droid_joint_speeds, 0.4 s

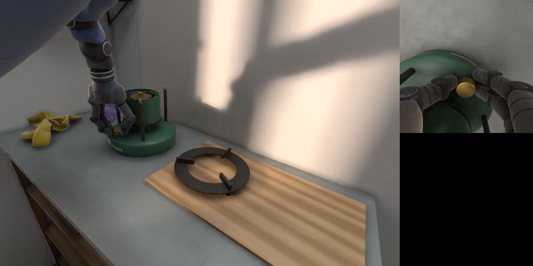R joints 126 -2 -112 106 -57 20 85, 624 236 923, 13 6 -99, -42 91 0, 26, tips 0 -26 176, 15 20 178, -15 25 178. Torso joints 530. Camera 266 -332 1239, 75 48 -45, 56 -82 6

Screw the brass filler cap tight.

[-0.07, -0.10, 0.10, -0.11, -0.27, 0.02, 1.15, 0.99, 0.000, 0.027, -0.010, 0.000, -0.020, -0.008, 0.000, -0.025, -0.008, 0.000]
